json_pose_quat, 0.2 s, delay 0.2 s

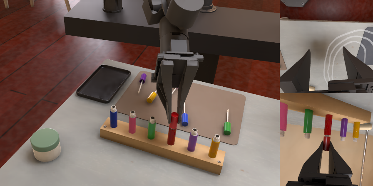R 577 -34 91, 88 19 -43, -21 98 0, 14. L 397 300 103, 0 4 -100, 4 100 4, 75. Camera 1019 -23 471, -79 -14 -60, -20 98 4
{"right": {"position": [0.577, -0.034, 0.091], "rotation": [0.531, -0.090, 0.841, 0.055], "gripper": 0.014}, "left": {"position": [0.397, 0.300, 0.103], "rotation": [0.001, -0.017, -1.000, -0.019], "gripper": 0.075}}

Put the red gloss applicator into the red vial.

{"right": {"position": [0.577, -0.033, 0.091], "rotation": [0.529, 0.074, 0.844, -0.054], "gripper": 0.012}}
